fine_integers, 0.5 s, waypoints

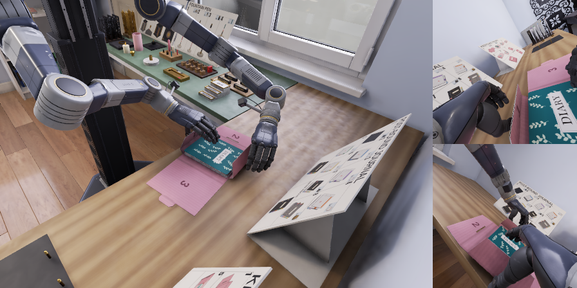R 405 152 792, 31 21 -93, 86 36 36, 96, tips 15 -13 123, 21 106 124, 4 106 125, -13 107 121, -28 105 102. L 606 179 790, 12 -41 -90, -49 77 -41, 31, tips 15 -24 124, 21 -70 125, 4 -70 125, -12 -71 122, -28 -73 109. Base. Camera 899 -300 1324, -52 56 -64, 70 71 5
40549,15248,79199,16230,24666,5247,9600,1488,-1257,12288,2124,10568,12418,417,10606,12539,-1257,10693,12115,-2777,10492,10184,60604,17884,79046,-8163,29475,-6873,3128,1541,-2366,12449,2099,-7012,12533,375,-6976,12540,-1234,-7068,12168,-2771,-7255,10873,0,0,0

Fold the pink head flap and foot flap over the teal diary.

42180,15661,78996,16185,24692,5301,9600,1494,-1255,12290,2130,10563,12420,423,10625,12537,-1250,10690,12119,-2766,10491,10185,58543,17494,78475,-7992,29471,-7030,3014,1529,-2363,12446,2065,-7030,12478,376,-6993,12546,-1235,-7063,12171,-2761,-7243,10958,-25,-21,-1
